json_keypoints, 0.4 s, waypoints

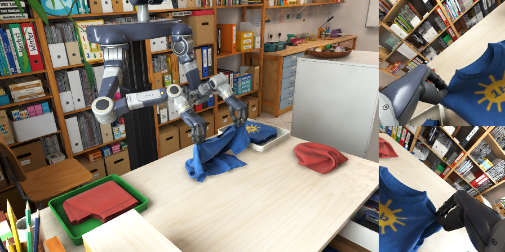R 559 -107 184, 18 0 -98, 98 -2 18, 0, tips 16 35 124, 21 48 125, 6 46 125, -12 47 122, -28 49 109. L 565 138 184, 17 0 -99, -99 2 -17, 0, tips 15 -37 124, 21 -50 126, 5 -49 125, -12 -47 122, -27 -48 109. Base. Camera 1369 -881 717, -69 61 -38, 67 74 -5
{"right": {"points": [538.4, -107.1, 302.1, 549.6, -107.2, 182.2, 569.2, -107.6, 185.7], "thumb": [16.0, 34.6, 124.1], "index": [21.5, 47.8, 124.9], "middle": [6.3, 46.1, 125.0], "ring": [-12.4, 46.9, 121.7], "little": [-27.9, 48.8, 109.0]}, "left": {"points": [544.6, 138.7, 301.8, 555.1, 138.4, 181.9, 574.8, 137.9, 185.3], "thumb": [15.1, -36.6, 123.9], "index": [21.5, -50.1, 125.6], "middle": [5.5, -48.9, 125.0], "ring": [-12.4, -46.6, 122.0], "little": [-27.1, -48.4, 109.2]}, "base": [0.0, 0.0, 0.000]}

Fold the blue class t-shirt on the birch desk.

{"right": {"points": [537.3, -107.7, 301.2, 548.3, -107.8, 181.3, 568.3, -108.2, 184.8], "thumb": [19.2, 66.5, 109.8], "index": [19.1, 29.7, 115.8], "middle": [4.8, 37.7, 120.0], "ring": [-12.4, 46.8, 121.7], "little": [-27.8, 48.7, 109.0]}, "left": {"points": [543.3, 138.5, 301.1, 553.8, 138.2, 181.1, 573.5, 137.8, 184.5], "thumb": [18.9, -68.2, 108.9], "index": [19.1, -29.7, 116.2], "middle": [5.1, -39.9, 120.2], "ring": [-12.4, -46.4, 122.0], "little": [-27.0, -48.4, 109.2]}, "base": [0.1, 0.0, 0.000]}
